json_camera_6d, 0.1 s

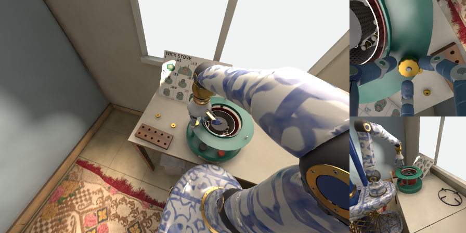R 96 21 587, 2 55 84, -100 5 -1, 34, tips 0 -25 146, 22 13 147, -22 12 147. Base. Camera 1515, -1 -56 -83
{"arm": {"position": [0.096, 0.021, 0.587], "rotation": [0.049, 0.834, -0.550, -0.999, 0.052, -0.010], "gripper": 0.034, "thumb": [0.000, -0.025, 0.146], "index": [0.022, 0.013, 0.147], "middle": [-0.022, 0.012, 0.147]}, "base": [0.000, 0.000, 0.000]}

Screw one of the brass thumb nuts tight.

{"arm": {"position": [0.095, 0.021, 0.587], "rotation": [0.497, 0.719, -0.486, -0.868, 0.421, -0.264], "gripper": 0.034, "thumb": [0.000, -0.024, 0.146], "index": [0.022, 0.012, 0.147], "middle": [-0.021, 0.012, 0.147]}, "base": [0.000, 0.000, 0.000]}
